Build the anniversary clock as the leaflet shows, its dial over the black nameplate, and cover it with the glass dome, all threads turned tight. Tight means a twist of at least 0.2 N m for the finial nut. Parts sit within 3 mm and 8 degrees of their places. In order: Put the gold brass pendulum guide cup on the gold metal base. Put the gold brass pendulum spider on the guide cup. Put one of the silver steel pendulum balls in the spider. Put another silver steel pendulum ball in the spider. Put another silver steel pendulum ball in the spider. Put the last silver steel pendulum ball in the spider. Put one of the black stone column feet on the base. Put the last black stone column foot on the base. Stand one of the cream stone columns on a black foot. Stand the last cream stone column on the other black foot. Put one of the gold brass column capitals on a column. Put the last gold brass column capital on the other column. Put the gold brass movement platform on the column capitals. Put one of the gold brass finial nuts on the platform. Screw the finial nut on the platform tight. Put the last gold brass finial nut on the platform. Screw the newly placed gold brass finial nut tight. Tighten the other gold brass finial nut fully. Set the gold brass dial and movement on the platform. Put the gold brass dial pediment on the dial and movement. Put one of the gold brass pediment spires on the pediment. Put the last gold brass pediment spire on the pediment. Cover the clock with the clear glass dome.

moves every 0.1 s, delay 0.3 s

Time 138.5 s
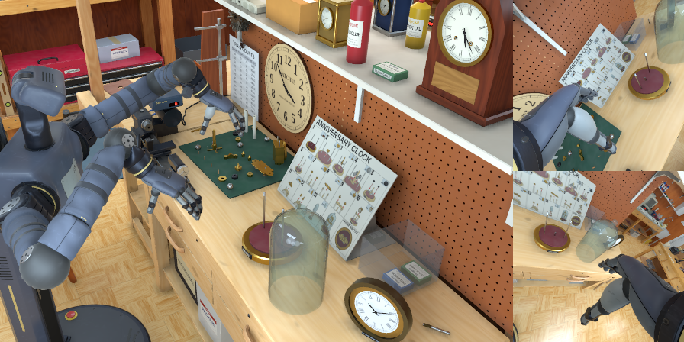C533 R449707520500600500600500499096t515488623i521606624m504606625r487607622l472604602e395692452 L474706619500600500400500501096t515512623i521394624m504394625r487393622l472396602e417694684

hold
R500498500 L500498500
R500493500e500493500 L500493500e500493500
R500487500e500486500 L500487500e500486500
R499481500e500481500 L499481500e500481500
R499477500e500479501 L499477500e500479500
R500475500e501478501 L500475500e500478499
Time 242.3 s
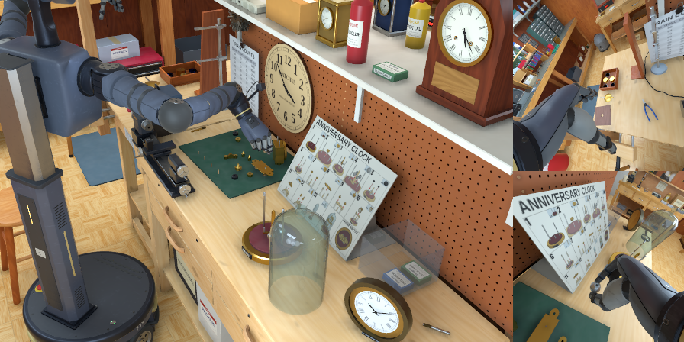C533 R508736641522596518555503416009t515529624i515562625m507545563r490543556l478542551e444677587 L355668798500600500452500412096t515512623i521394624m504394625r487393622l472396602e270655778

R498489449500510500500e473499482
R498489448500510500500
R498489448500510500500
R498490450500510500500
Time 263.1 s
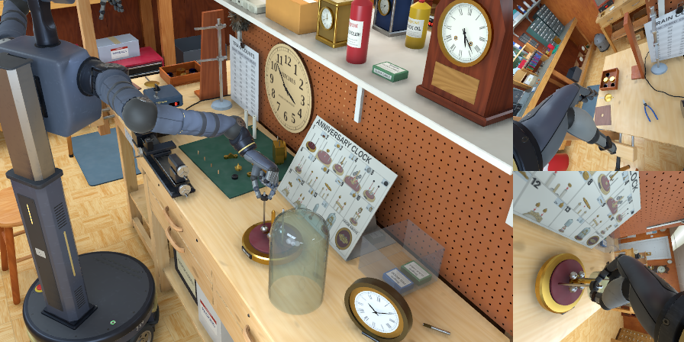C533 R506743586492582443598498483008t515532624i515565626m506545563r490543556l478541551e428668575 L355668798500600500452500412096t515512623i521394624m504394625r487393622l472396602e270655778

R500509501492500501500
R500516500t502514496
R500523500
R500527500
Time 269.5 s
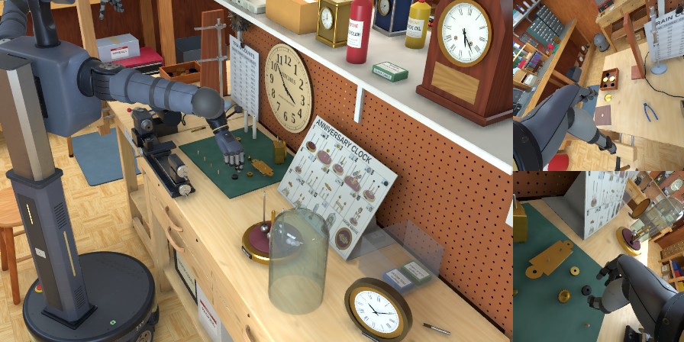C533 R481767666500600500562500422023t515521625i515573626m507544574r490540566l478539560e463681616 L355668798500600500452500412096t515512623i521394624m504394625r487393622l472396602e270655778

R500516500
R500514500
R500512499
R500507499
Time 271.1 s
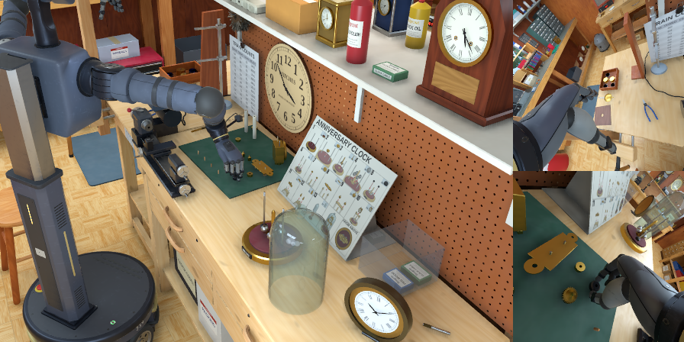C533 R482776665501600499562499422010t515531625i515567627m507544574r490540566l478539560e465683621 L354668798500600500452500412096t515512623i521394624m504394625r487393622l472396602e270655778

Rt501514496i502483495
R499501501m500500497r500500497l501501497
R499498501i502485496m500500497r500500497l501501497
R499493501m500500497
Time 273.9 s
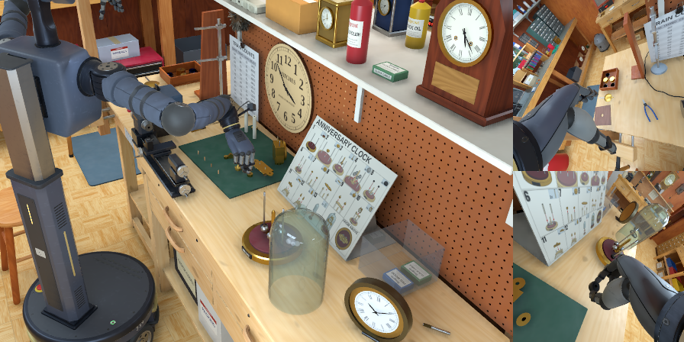C533 R493750636500600500557500418009t515530624i515564626m507545563r490543556l478541551e444680587 L355668798500600500452500412096t515512623i521394624m504394625r487393622l472396602e270656778

R517482455499503500500e481503487
R517483455499503499500e485498490
R517483455499504499500e487498492
R517482455499504499500e490498494
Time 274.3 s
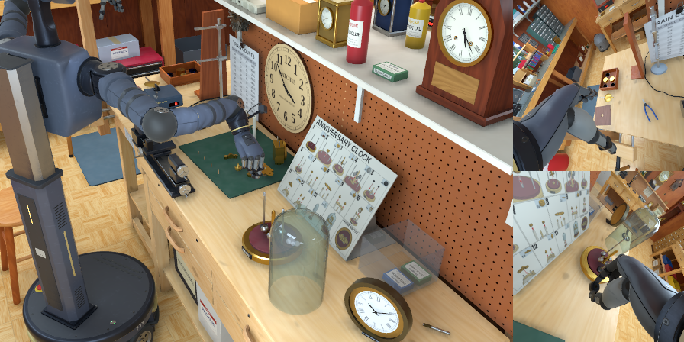C533 R500742616500600500552500415009t515530624i515564626m507545563r490543556l478541551e433680578 L355668798500600500452500412096t515512623i521394624m504394625r487393622l472396602e270656778

R518483455500503499500e492495495
R517484454500503500500e495496497
R517483455499503500500e498498499
R517484456499503499500
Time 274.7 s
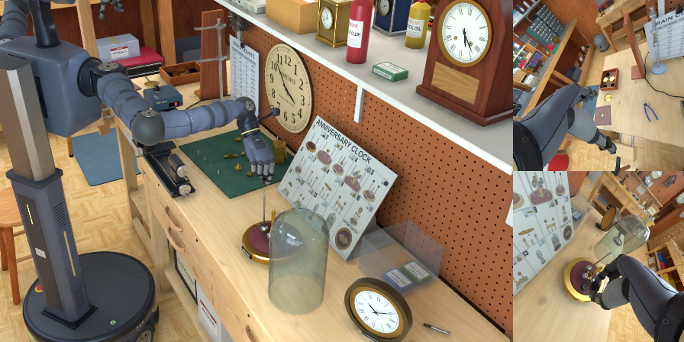C533 R508734596501600499548499412009t515530624i515564626m507545563r490543556l478541551e427679575 L355668798500600500452500412096t515512623i521394624m504394625r487393622l472396602e270656778

R515487462499503499500
R511490472
R507496481499502499500
R505504486
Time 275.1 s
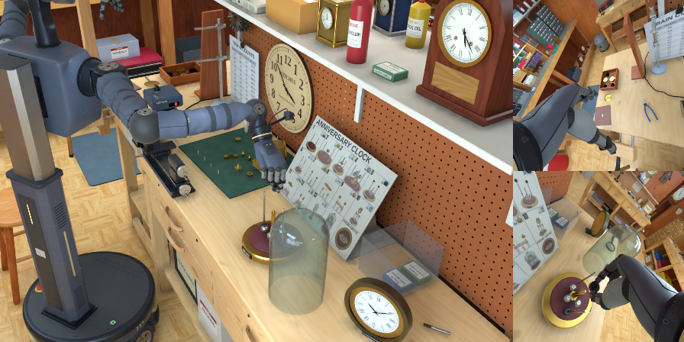C533 R515727575500600499544499410009t515530624i515564626m507545563r490543556l478541551e426678574 L355668798500600500452500412096t515512623i521394624m504394625r487393622l472396602e270656778

R503510491
R502514496500500500500
R501517499
R500518501
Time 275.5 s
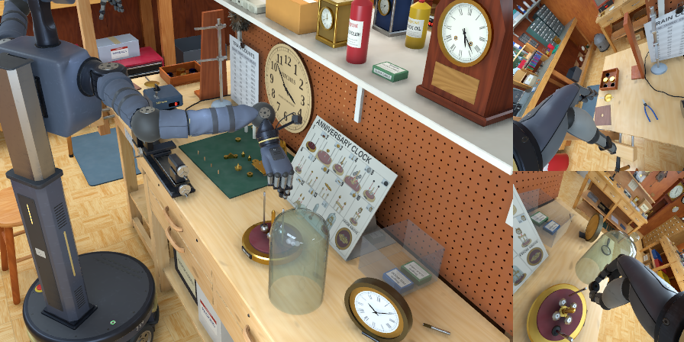C533 R519726565501600498541498409009t515530624i515564626m507545563r490543556l478541551e428677575 L355668798500600500452500412096t515512623i521394624m504394625r487393622l472396602e270656778

R499513501
hold
hold
R500500500
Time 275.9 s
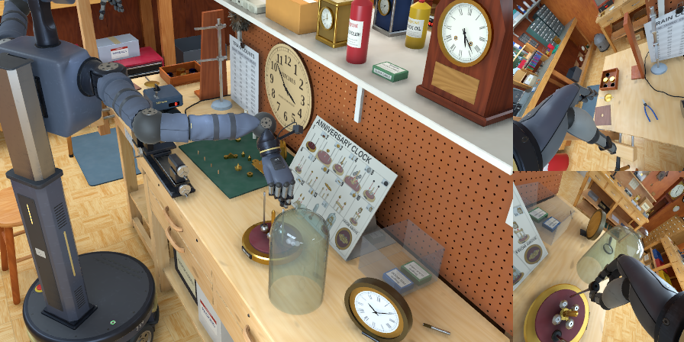C533 R520733564501600498541498409009t515530624i515564626m507545563r490543556l478541551e429679575 L355668798500600500452500412096t515512623i521394624m504394625r487393622l472396602e270656778

R500500500
R500501500
R500502500
R500503499
R500502499
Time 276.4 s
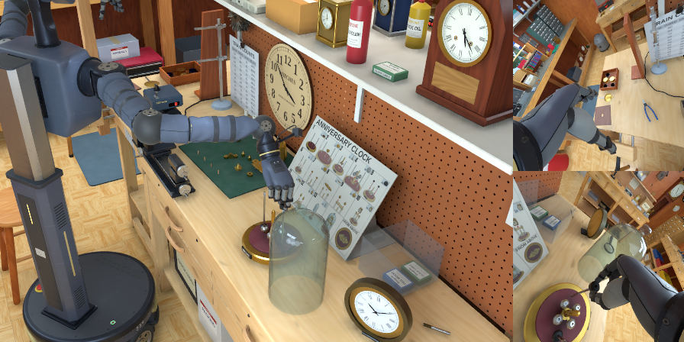C533 R520734564501600498541498409009t515530624i515564626m507545563r490543556l478541551e429679575 L355668798500600500452500412096t515512623i521394624m504394625r487393622l472396602e270656778

R500502500
R500503500
R500503500
R500503500
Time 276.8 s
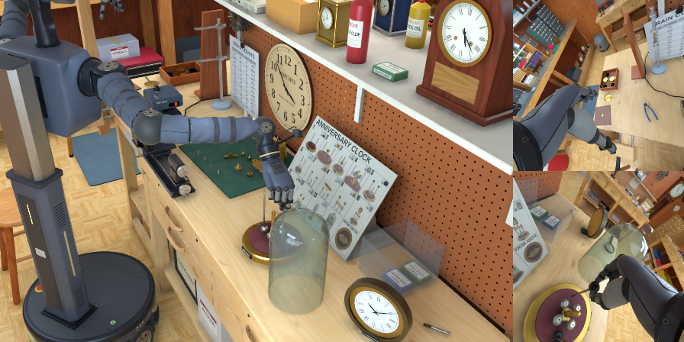C533 R520735564501600498541498409009t515530624i515564626m507545563r490543556l478541551e429679576 L355668798500600500452500412096t515512623i521394624m504394625r487393622l472396602e270656778

hold
hold
hold
R500504500501500499500
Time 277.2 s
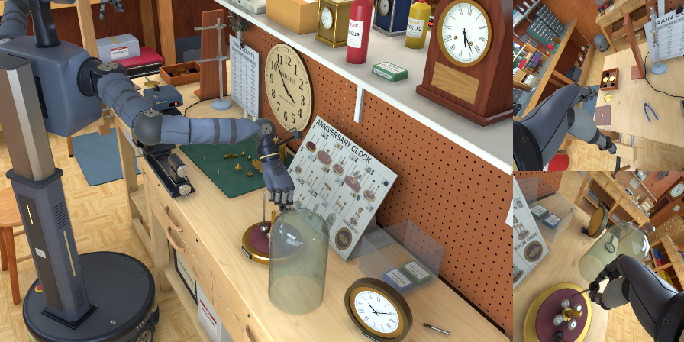C533 R520737564501600498541498409009t515530624i515564626m507545563r490543556l478541551e429680576 L355668798500600500452500412096t515512623i521394624m504394625r487393622l472396602e270656778

R499508500501500498500
R498508500503500494500
R498507499505500489500
R497508498506500486500
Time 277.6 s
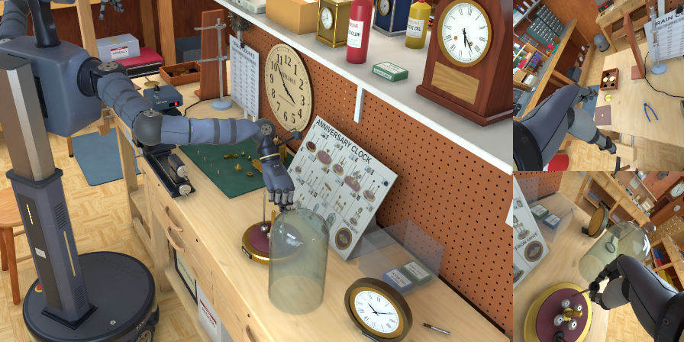C533 R520738564502600499541498409009t515530624i515564626m507545563r490543556l478541551e428680575 L355668798500600500452500412096t515512623i521394624m504394625r487393622l472396602e270656778

R497512498507500485500
R498511498507499486500e474519491
R498510499506499487500
R498513500504500491500
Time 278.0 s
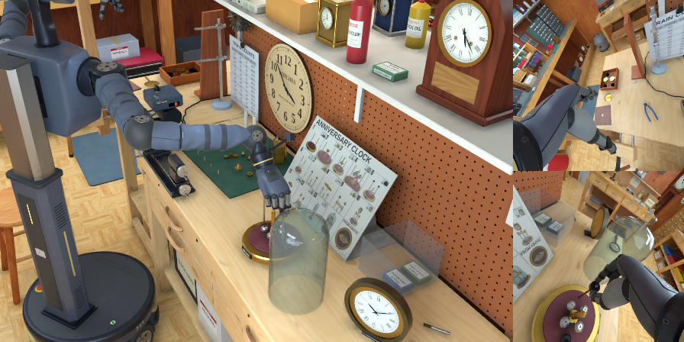C533 R519741564519598506540498409009t515531624i515564626m507545563r490543556l478541551e419685571 L354668798500600500452500412096t515512623i521394624m504394625r487393622l472396602e270656778

R500517500502500495500
R501523500
R500527500t501515495i502486496
R500528500
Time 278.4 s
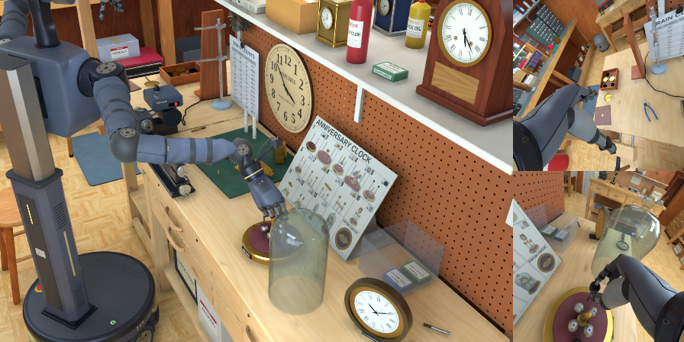C533 R519746564534593513541498409009t515531624i515564626m507545563r490543556l478541551e412692569 L354668798500600500452500412096t515512623i521394624m504394625r487393622l472396602e270656778

R500527500
R500523500
R500519500t502514496
R500514500
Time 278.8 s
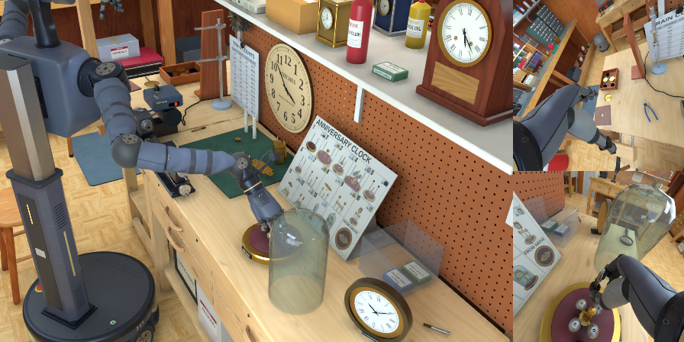C533 R519757564535593514541498409009t515531624i515564626m507545563r490543556l478541551e413696570 L355668798500600500452500412096t515512623i521394624m504394625r487393622l472396602e270656778

R500510500
R500505500
hold
hold
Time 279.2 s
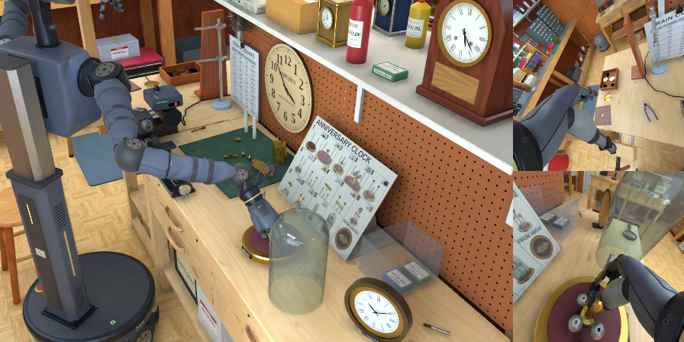C533 R519765564535593514541498409009t515531624i515564626m507545563r490543556l478541551e414700572 L355668798500600500452500412096t515512623i521394624m504394625r487393622l472396602e270656778

Rt501507498i501493498
Rt499500500i500499500
Rt500498500i500501500
Rt500497500i500503500
Rt501497500i500504500
R500500500t501495500i500505500m500500502r500499502l500499501
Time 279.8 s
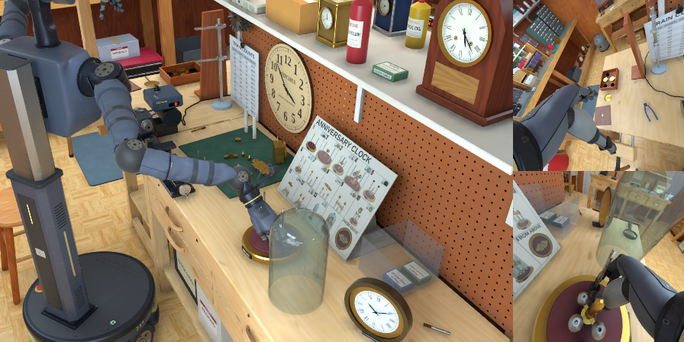C533 R519767564535593514541498409010t515530624i515565626m507545563r490543556l478541551e414700572 L355668798500600500452500412096t515512623i521394624m504394625r487393622l472396602e270656778

Rt501495500i500503499m500499505r500498504l500499504
Rt500495500i500501499m499500506r500499503l500499503
Rt500496500m499500506r500499506l501499506
Ri500499500m500499506l501499504
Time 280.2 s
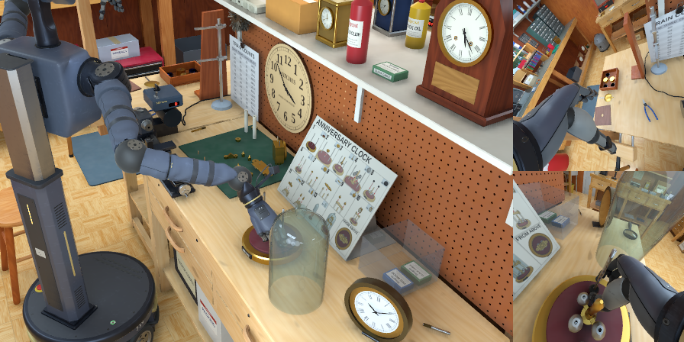C533 R519767564535593514541498409015t515527624i515569626m507545563r490543556l478541551e414700572 L355668798500600500452500412096t515512623i521394624m504394625r487393622l472396602e270656778

Rt501497500r500499505l501499504
Rr500500502l500500502
Rt501498501m500500502r500500502
Rt501499501l500500501
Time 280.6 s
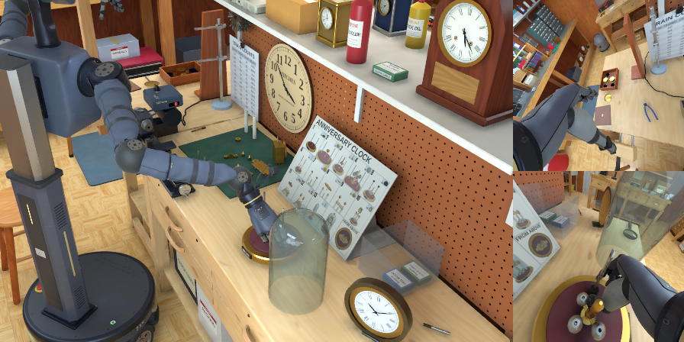C533 R519767564535593514541498409019t514523624i515570625m506543572r490541563l479539558e414700572 L355668798500600500452500412096t515512623i521394624m504394625r487393622l472396602e270656778

R500496500
R500489500t501500500
R500480501
R500472501t501501500
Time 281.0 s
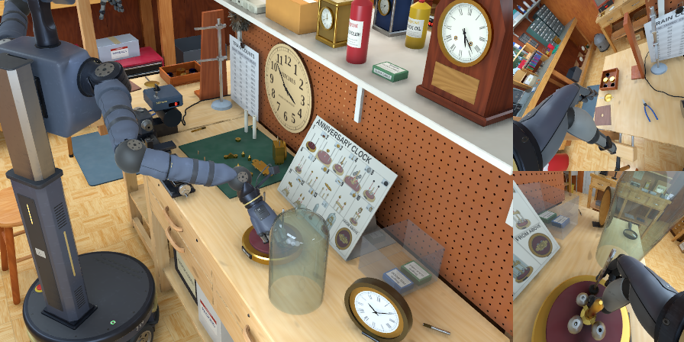C533 R519767564535593514541498409020t515522625i515569625m507543574r490540565l478539559e414700572 L355668798500600500452500412096t515512623i521394624m504394625r487393622l472396602e270656778

R500466500
R500461500t500502500
R500464500
R500472499
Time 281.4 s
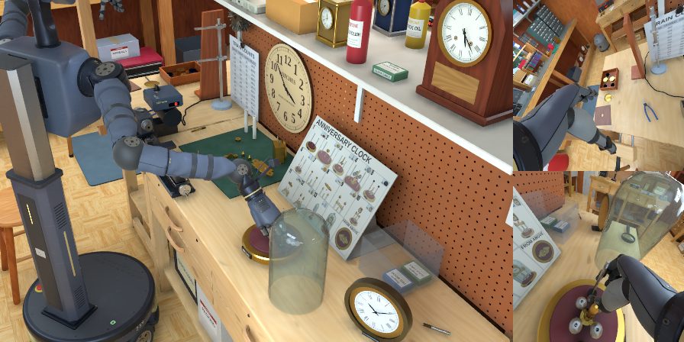C533 R519759564535593514541498409019t515522625i515569625m507543574r490540566l478539560e413696571 L355668798500600500452500412096t515512623i521394624m504394625r487393622l472396602e270656778

R500483500
R500493500
hold
hold
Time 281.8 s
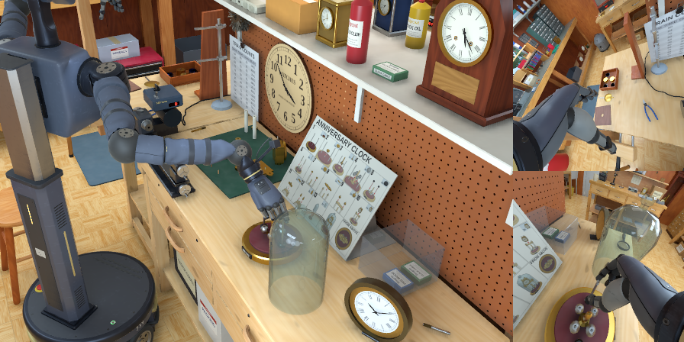C533 R519743564535593513541498409018t515523625i515569625m507543574r490540566l478539560e412690569 L355668798500600500452500412096t515512623i521394624m504394625r487393622l472396602e270656778

hold
Ri500502501
Rt499492501i500511502m499501509
Rt499479501i503521501m498514534
Rt500470500i507529499m498539548
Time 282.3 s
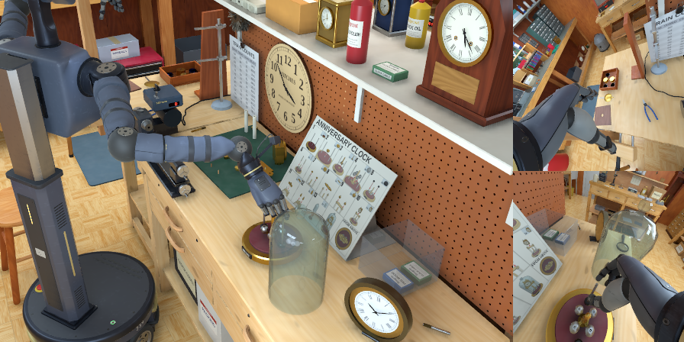C533 R519742564535593514541498409018t515524625i515570625m507543574r490540566l478539560e412689569 L355668798500600500452500412096t515512623i521394624m504394625r487393622l472396602e270656778

Rt500472498i506524498m498557540
Ri506515498m502549519
Rt500492498i503506498m502529502
Rm502512499
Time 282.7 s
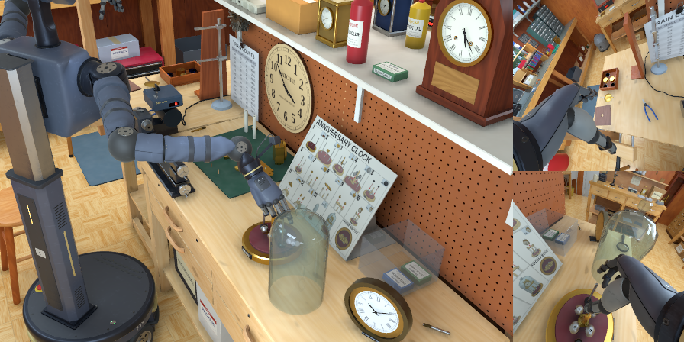C533 R519742564535593514541498409066t515500626i519596627m504565617r490540566l478539560e412689569 L355668798500600500452500412096t515512623i521394624m504394625r487393622l472396602e270656778

hold
R500496500t500502501i500496501m500499500
R500488500t500507502i500494502m500495500r500500499l500500499
R499483500t500503501i500498501m500499500r500500501l501500500
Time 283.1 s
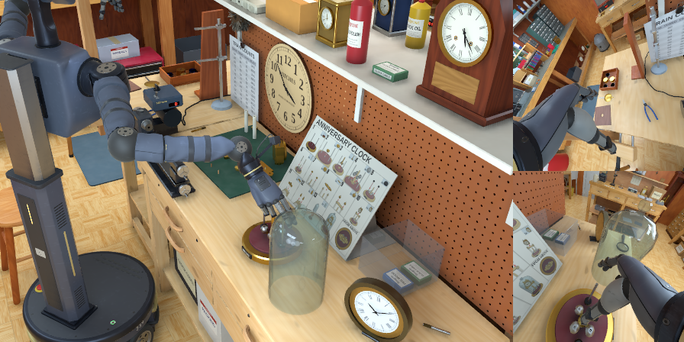C533 R519742564535593514541498409096t515488623i523605624m506606625r490540566l478539560e412689569 L355668798500600500452500412096t515512623i521394624m504394625r487393622l472396602e270656778

R499482501t500508502i500497501m500499500r500500499l501500499
R499483503t500502500i500497500m500497500r500500501l501500500
R499486508500499501500t500510500i500489500m500489500
R499491515499498501500t500509499i500490499m500489500
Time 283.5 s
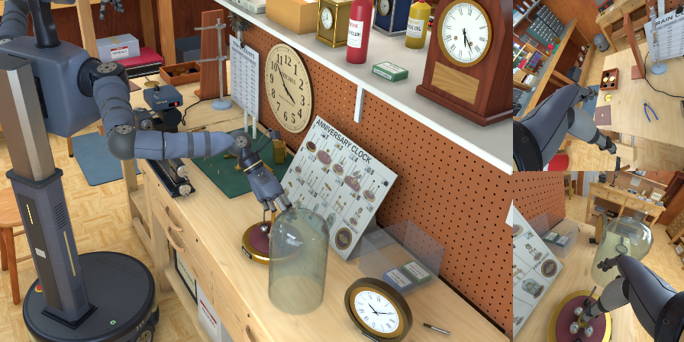C533 R519735564535593514541498409095t515493625i523602626m506604626r490540566l479539559e412687568 L355668798500600500452500412096t515512623i521394624m504394625r487393622l472396602e270656778

R498497521499497501500t500509499i500491499m500489499
R497501531499496501500t500510500i500490500m500488500
R495502543498495502500t500512500i500488500m500488500e508502503
R495503550498494503500t500512500i500488500m500488500
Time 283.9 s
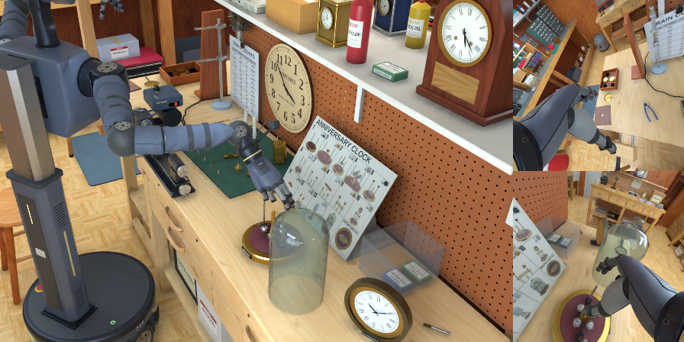C533 R519731569534593513543497410074t515503625i523590625m506593625r490540566l479539559e412685568 L355668798500600500452500412096t515512623i521394624m504394625r487393622l472396602e270656778

R495503552498493503500t500510500i500488500m500488500
R494503552498493503500t500509500i500489500m500488500
R494503553498494502500t500509500i500495500m500493500
R494504553498493502500t500503500i500496500m500495500
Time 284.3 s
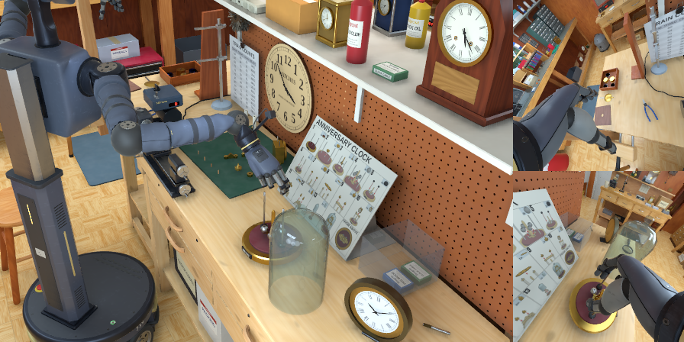C533 R516732588530594513550496413047t515516624i523577625m506579625r490540566l479539559e415685569 L355668798500600500452500412096t515512623i521394624m504394625r487393622l472396602e270656778

R494504553498493503500t500503500m500497500
R494503553498494503500i500498500m500498500e527501515
R495504553498493503500t501508498i500495499m500496499r500500498l500500499
R495504552498493503500t500503500i500498500m500499500r500500499l499500500
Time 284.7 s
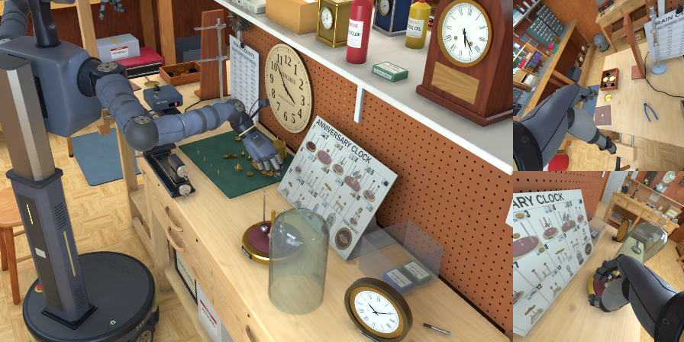C533 R514734611526596513559495419030t515524625i523569625m506569625r490540566l479539559e423683573 L355668798500600500452500412096t515512623i521394624m504394625r487393622l472396602e270656778

R494504552498494503500t500501500i501500500r500499500
R494504553498494502500r500500501l500500501
R494504553497493502500i500502500m500501500
R494504553497493502500t500499500
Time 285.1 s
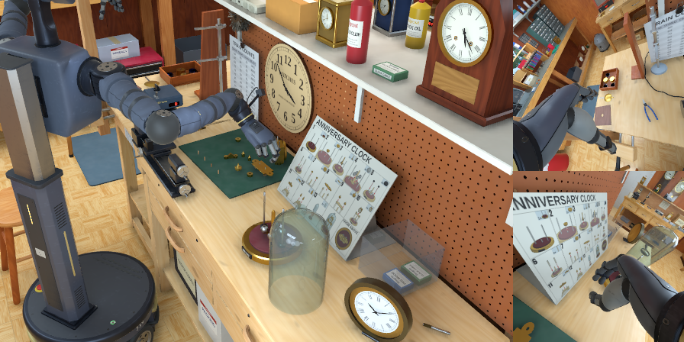C533 R511736638520597512567495426023t515528624i523566625m506566625r490540565l478539559e440682583 L355668798500600500452500412096t515512623i521394624m504394625r487393622l472396602e270656778

R494504552498494502500
R494504552498494502500
R494504553497493502500
R494504553497493502500
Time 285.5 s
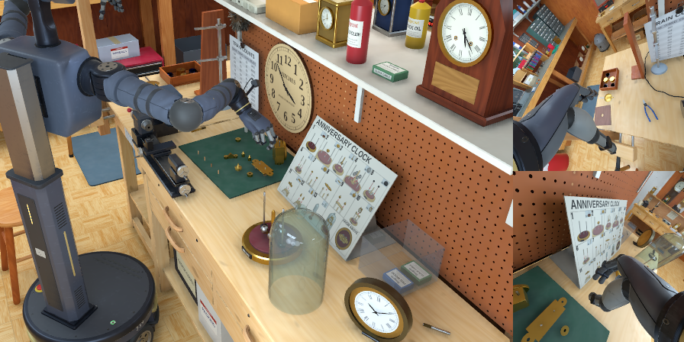C533 R508738658517598509574494433026t515527624i524567625m506567625r490540566l479539560e451680594 L355668798500600500452500412096t515512623i521394624m504394625r487393622l472396602e270656778

R494505553498493502500
R494505552498494502500
R494504552497494502500e514496549 Le500501500
R494504553497493502500e510495550
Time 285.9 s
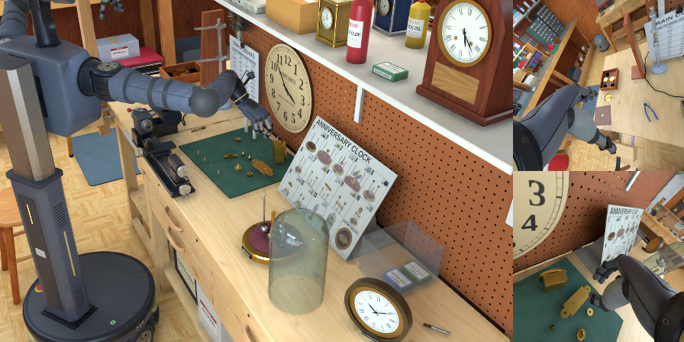C533 R505740685512599506581494442026t515526624i524568625m506567625r490540566l479539560e464678618 L355668798500600500452500412096t515512623i521394624m504394625r487393622l472396602e270656778

R494504553498493502500
R493505553498493502500
R494505552498494501500
R494505551497494501500
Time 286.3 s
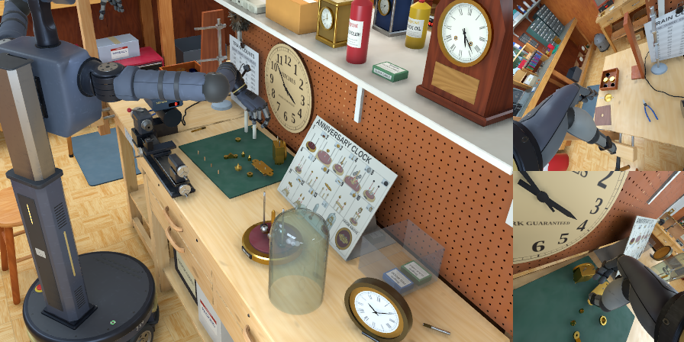C533 R503742705509600503586494449026t515526624i524568625m506567625r490540566l479539560e468677635 L355668798500600500452500412096t515512623i521394624m504394625r487393622l472396602e270656778

R494505550497494501500e493501549
R495504543498494501500e492499541
R496503531499496501500
R497505519500498500500
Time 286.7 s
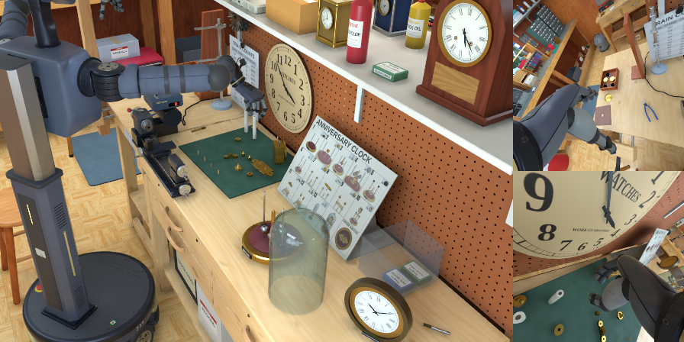C533 R500745731506600499591494459026t515526624i524568625m506567625r490540566l479539560e467678663 L355668798500600500452500412096t515512623i521394624m504394625r487393622l472396602e270656778

R499509510500498500500
R500513504
R500515501
R500511500
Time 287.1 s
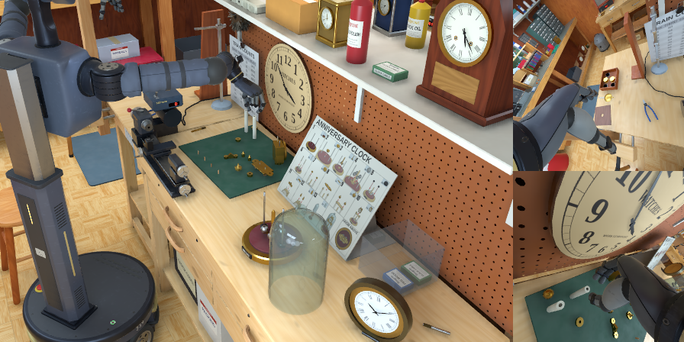C533 R498747741505600498593495463026t515526624i524568625m506567625r490540566l479539560e465679673 L355668798500600500452500412096t515512623i521394624m504394625r487393622l472396602e270656778

R500505500
hold
hold
hold
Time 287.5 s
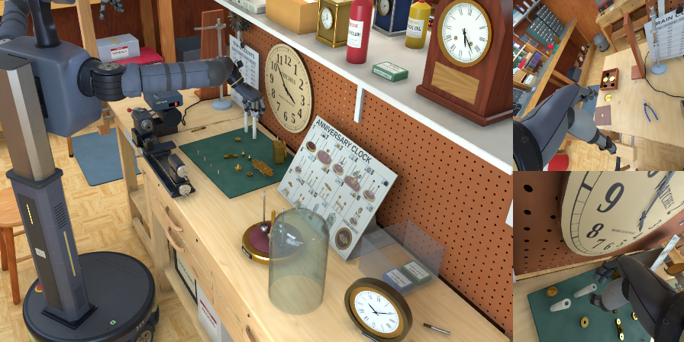C533 R498752741505600498593495464026t515526624i524568625m506567625r490540566l479539560e464681674 L355668798500600500452500412096t515512623i521394624m504394625r487393622l472396602e270656778

hold
R500505500
R500511500
R499515500
R499516500
R500514500
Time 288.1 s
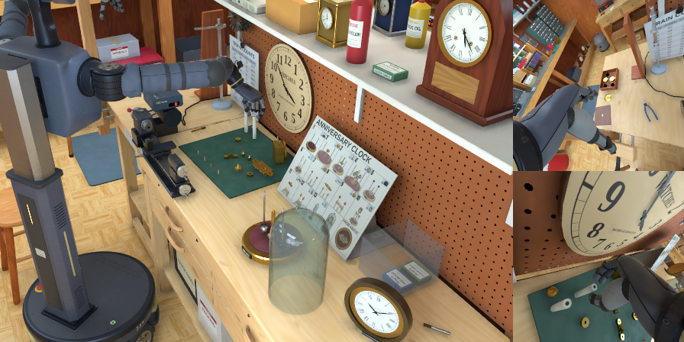C533 R498753741505600498593495464026t515526624i524568625m506567625r490540566l479539560e464682674 L355668798500600500452500412096t515512623i521394624m504394625r487393622l472396602e270656778

R500511499
R500507499
R500502500
hold
